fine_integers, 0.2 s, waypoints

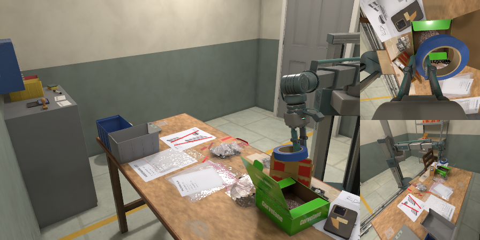R 713 -446 239, 20 15 -97, 59 -81 -1, 17. Base. Camera 1623 -672 713, -90 -21 -38, -20 98 -5
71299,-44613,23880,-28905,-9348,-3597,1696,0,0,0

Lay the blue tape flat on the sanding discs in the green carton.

73064,-43849,21080,-28812,-9350,-4310,35,-9,-8,0
